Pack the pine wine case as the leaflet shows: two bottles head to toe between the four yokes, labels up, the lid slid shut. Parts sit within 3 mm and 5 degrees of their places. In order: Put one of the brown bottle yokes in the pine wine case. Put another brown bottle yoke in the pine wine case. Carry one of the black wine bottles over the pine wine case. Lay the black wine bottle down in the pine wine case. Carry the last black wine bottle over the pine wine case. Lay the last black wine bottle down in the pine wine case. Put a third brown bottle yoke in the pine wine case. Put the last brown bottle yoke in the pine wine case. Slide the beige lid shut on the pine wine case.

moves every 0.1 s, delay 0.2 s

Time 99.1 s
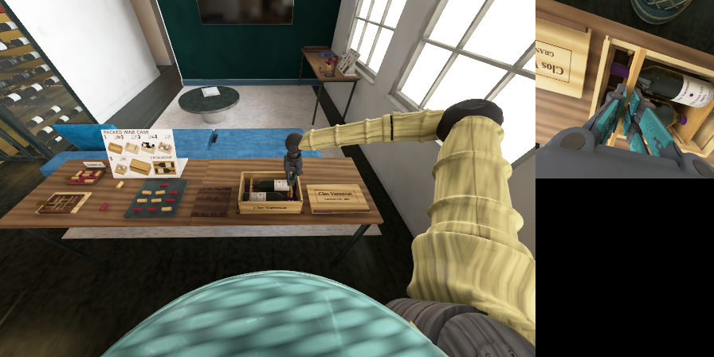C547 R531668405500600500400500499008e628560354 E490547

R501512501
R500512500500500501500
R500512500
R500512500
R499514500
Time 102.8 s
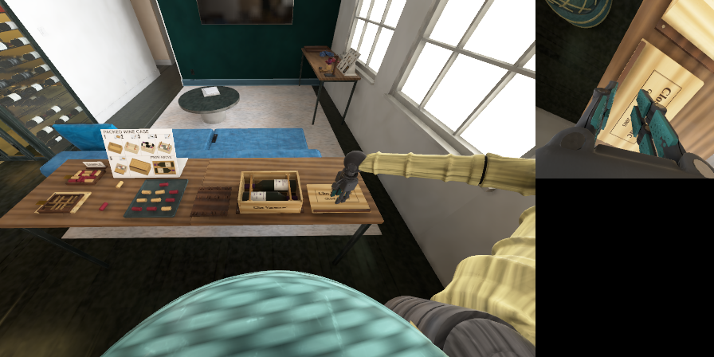C547 R591677385499600501479499598034e671570308 E490547

R505506498500504499500
hold
hold
hold
hold
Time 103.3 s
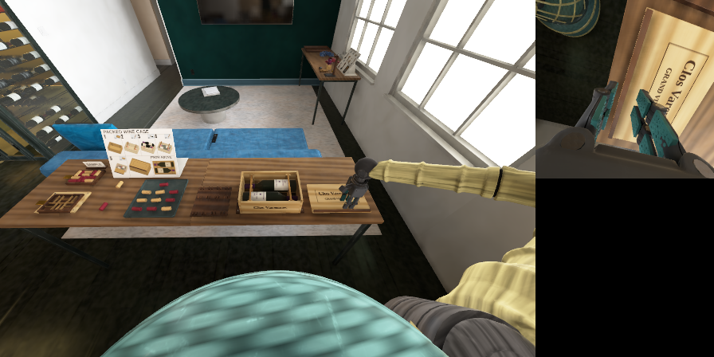C547 R600682382499600500499500600034e674572301 E490547

R498500500
hold
hold
hold
R500504500
R500510500
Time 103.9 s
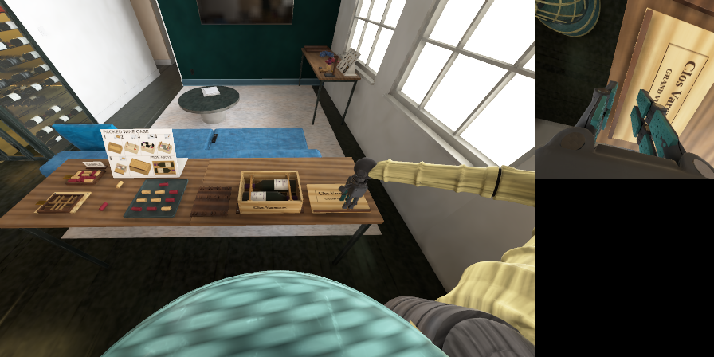C547 R600682382500600500499500600034e674572302 E490547

R499519500500500499500
R499526500
R500528500
R501525499
R500518500501499500500
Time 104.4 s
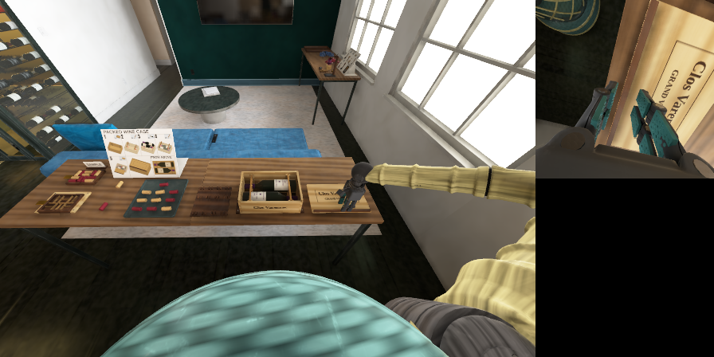C547 R600690382500600500499500600034e672573306 E490547

R499512499
hold
R499500500
hold
R499500500500500500466
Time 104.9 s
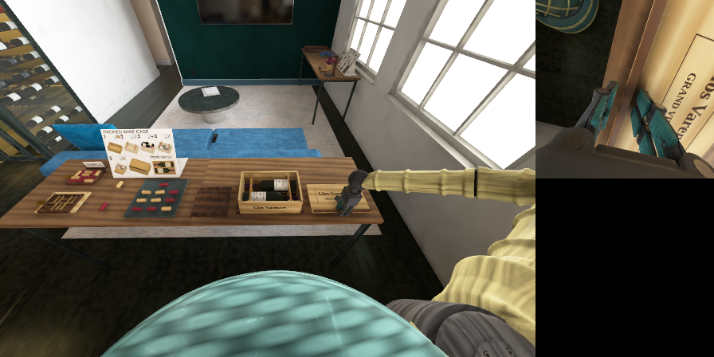C547 R600699382501600500498500600034e670574310 E490547

hold
hold
hold
hold
hold
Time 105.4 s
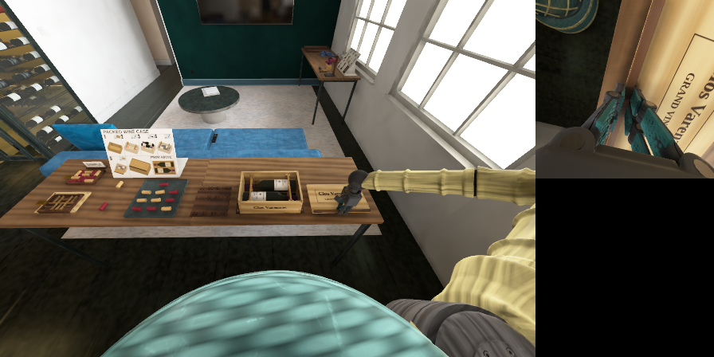C547 R600699382500600500498500600012e670574310 E490547

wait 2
R500493500
R499484500
R498471499
R495459497e510497481
R490451494
R483450490
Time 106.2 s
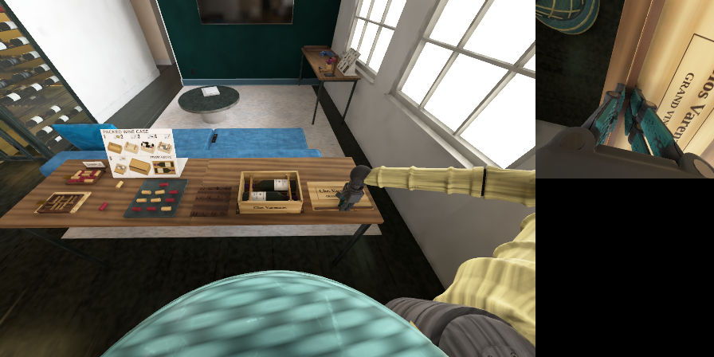C547 R599690381500600500498500600012e671573307 E490547

R473453486
R465460481
R459469476
R455477473
R452485472
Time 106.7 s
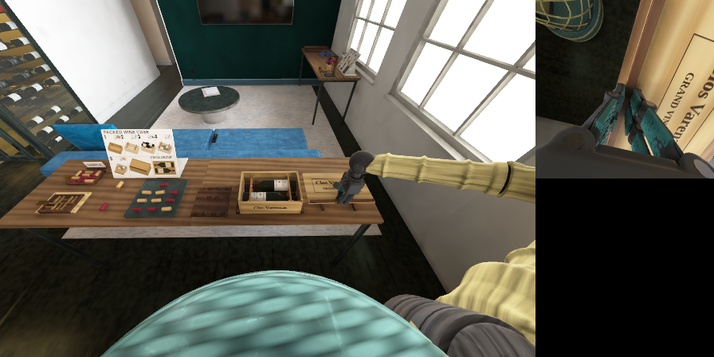C547 R586666374501600501498499600012e675570300 E490547

R450491471e487493526
R450496471500500501500
R450500471
R449502471
R449504471
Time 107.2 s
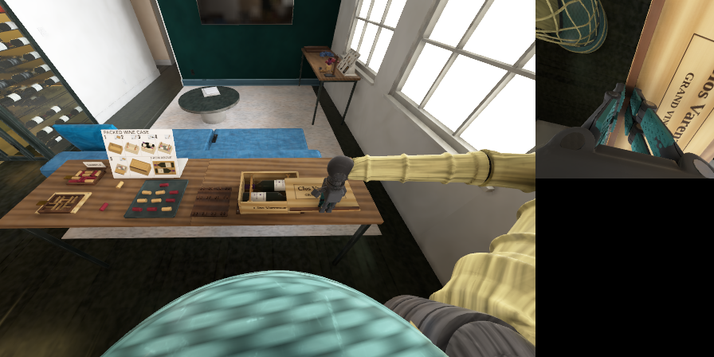C547 R561661358501600500498500600012e668566313 E490547

R450506471e463496545
R451507471e460499545
R451508470e454503546
R451509471
R451512471
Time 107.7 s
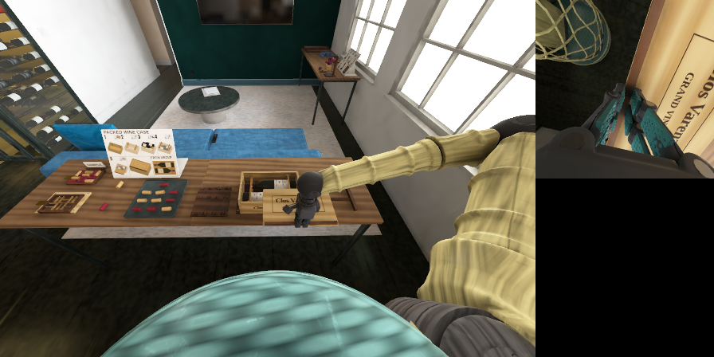C547 R534664342501600500498500600012e648562338 E490547

R452515472e443516541
R459519476e448522533
R468522480500500501500e454522525
R479519487
R490514494
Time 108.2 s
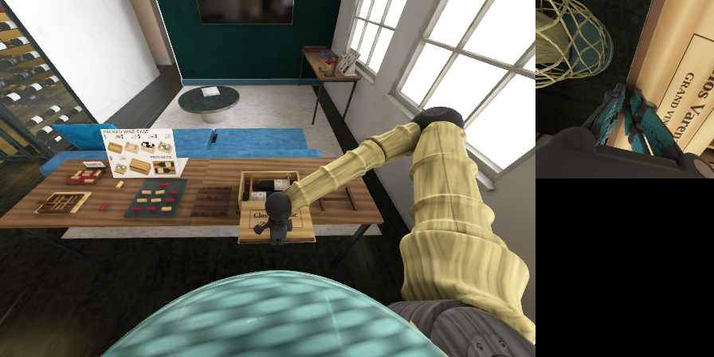C547 R510672327501600500498500600012e618568361 E490547

R497507498
hold
hold
hold
hold
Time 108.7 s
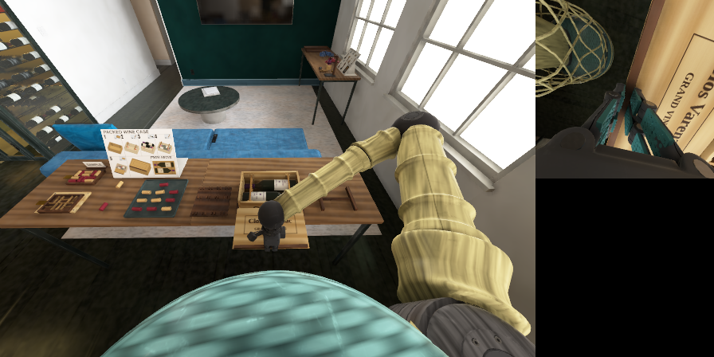C547 R505677325500600500498500600012e609573366 E490547

hold
hold
R500500505
R501501510501501500500
R501502514502501500500
R501502515
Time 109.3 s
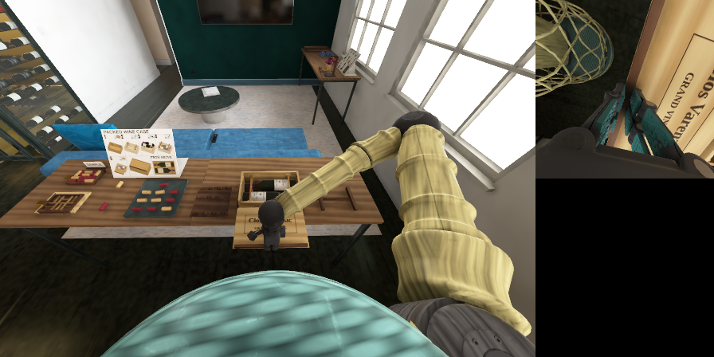C547 R506677326500600500498500600012e609573366 E490547

R501501514
R500500513
R499499512
R499499512
R500500510501500500500
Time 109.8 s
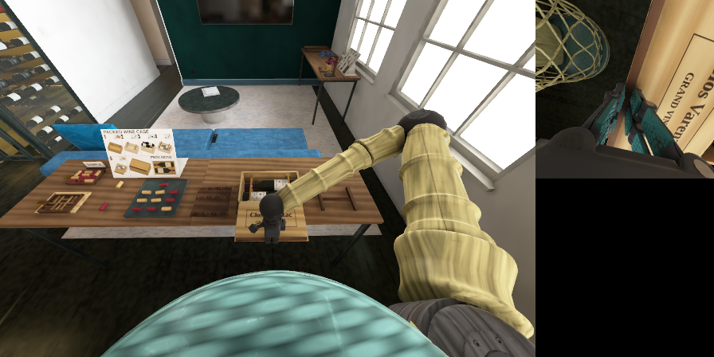C547 R506679334500600501499499600012e611572365 E490547

R500500507
R500499504e501502499
hold
hold
hold
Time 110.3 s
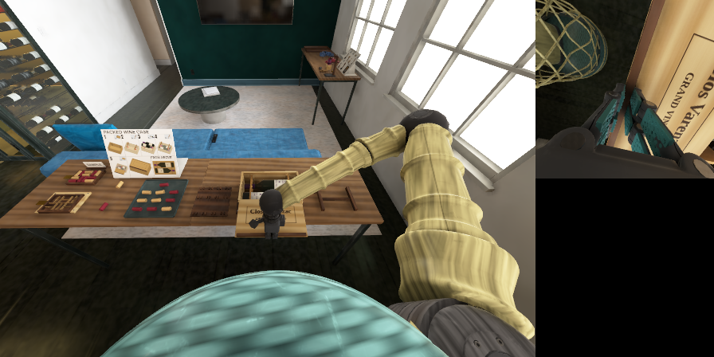C547 R506679338500600501499499600012e612571364 E490547

R499499506
R500499513
R500500520
R499500526
R499500533e504499498
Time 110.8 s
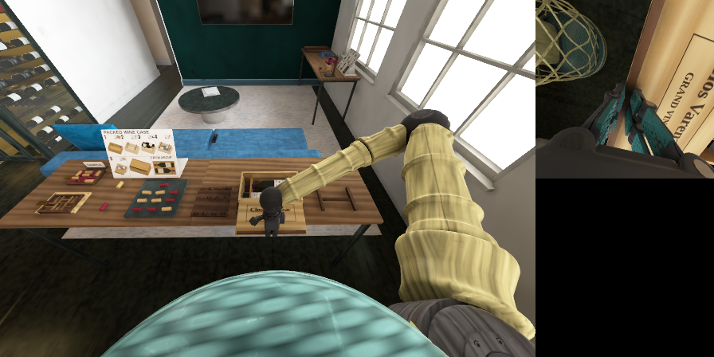C547 R506679342500600501499499600012e613571364 E490547

R499499539
R500499541
R500499542
R499499541
R499499539e497500501
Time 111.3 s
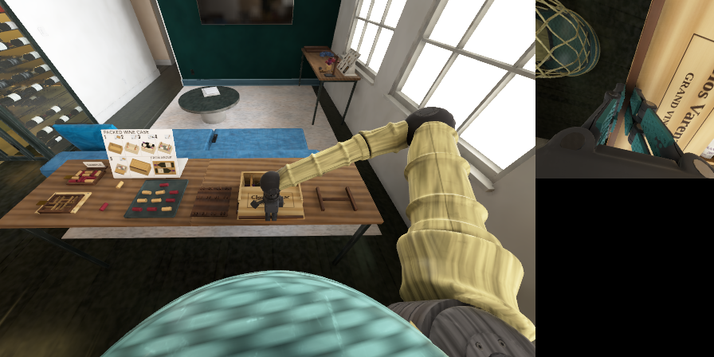C547 R506679362500600501499499600012e614569363 E490547

R499499533e498502501
R500499526
R500499518
R499499513
R499499510
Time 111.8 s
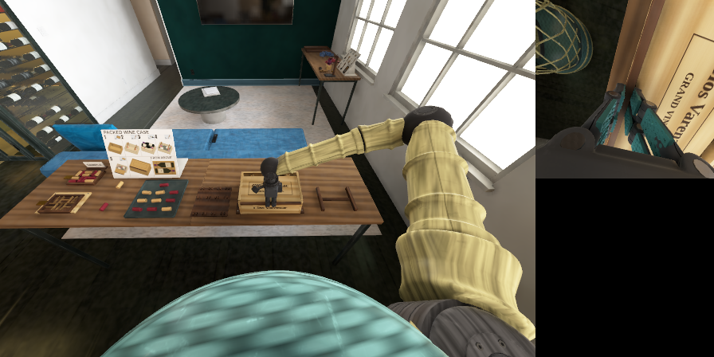C547 R505679380500600501499499600012e612569364 E490547

R500499508
R500499504501500500500
hold
hold
hold
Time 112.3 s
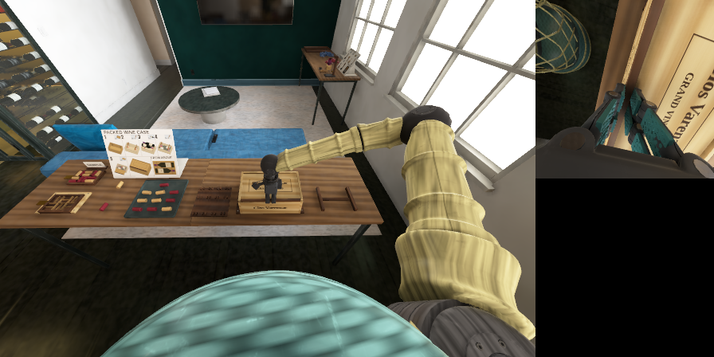C547 R505679384500600501499499600012e612568365 E490547

hold
R500499502501500500522
hold
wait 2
R500497499
R500491499
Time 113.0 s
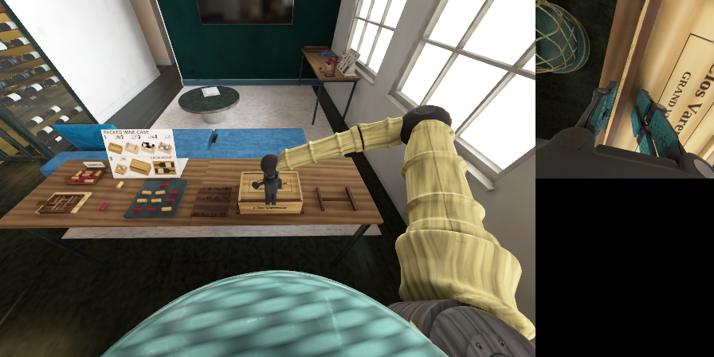C547 R505679385500600502499498600034e612568364 E490547

R499481499
R499469498
R499461491500500500511e510482493
R499458480e510482492
R500463470499500499522
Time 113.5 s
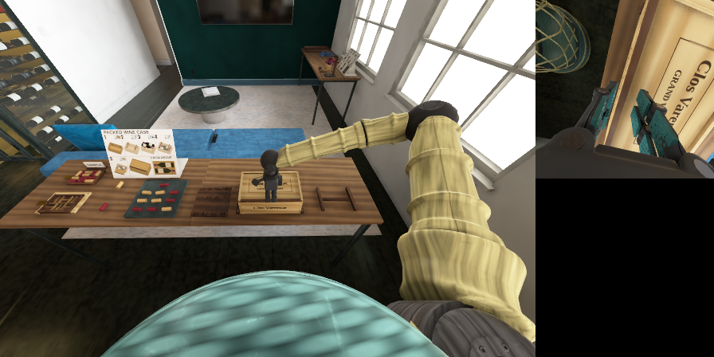C547 R505671384500600502499498600034e613563363 E490547

R500471466
R500481470499500500505
R500489479
R500495489
R500498496
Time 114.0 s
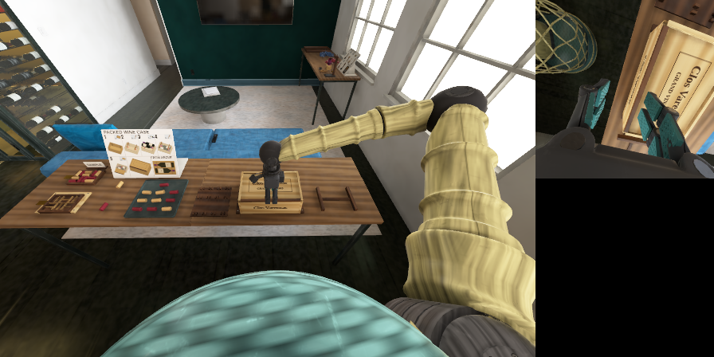C547 R506653370500600502499498600060e619554359 E490547

hold
hold
hold
hold
hold
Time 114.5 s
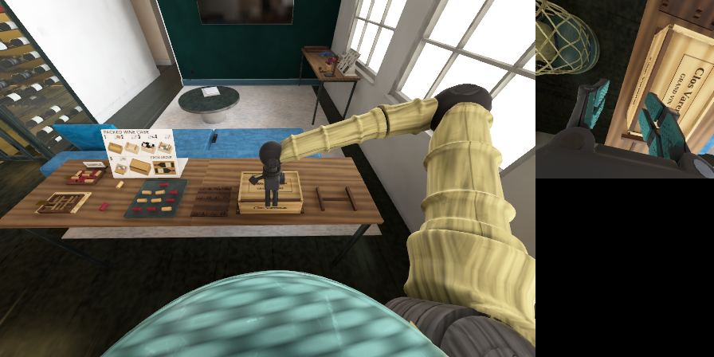C547 R506652367500600501499499600060e619553359 E490547

hold
hold
hold
hold
hold
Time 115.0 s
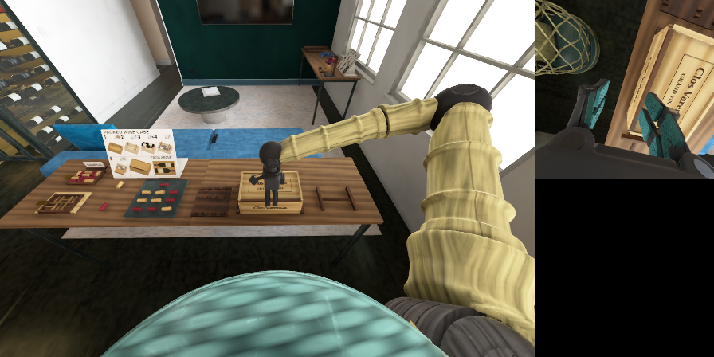C547 R506652367500600501499499600060e619553359 E490547

done
